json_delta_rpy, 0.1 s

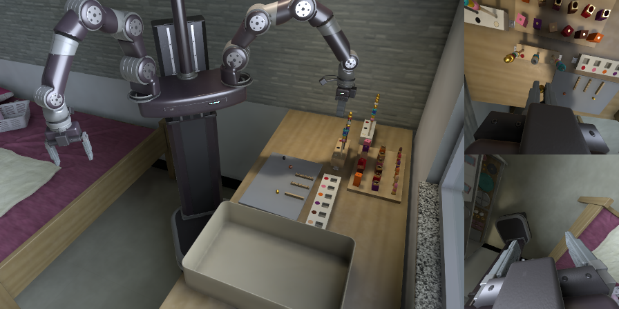R 308 -446 301, 0 0 -100, 0 -100 0, 94. L 224 588 239, 0 0 -100, 77 -64 0, 12. Base. Camera 1321 -139 951, -79 18 -59, 26 97 -4

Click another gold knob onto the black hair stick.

{"right": {"position": {"x": 0.1, "y": 0.4, "z": 0.1}}, "left": {"position": {"x": 1.7, "y": 12.6, "z": -0.2}, "grip": 0.00}}
